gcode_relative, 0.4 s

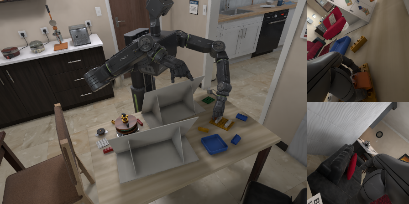R 428 -369 452, 34 0 -94, 94 0 34, 55, tips 12 -7 104, 12 85 105, 5 36 62, -9 34 55, -18 33 50. L 492 -24 22, 1 -5 -100, -11 99 -5, 15, tips 9 -20 103, 17 -57 105, 5 -38 53, -9 -36 47, -18 -35 43. Base. Camera 741 -967 817, -51 64 -57, 81 57 -8

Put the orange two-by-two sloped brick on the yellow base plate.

T1 G91 G1 X1.4 Y-0.3 Z-0.6 A0.0 B0.0 C0.0 S55.1
T2 G91 G1 X0.6 Y-0.1 Z5.7 A0.0 B0.0 C0.0 S0.0
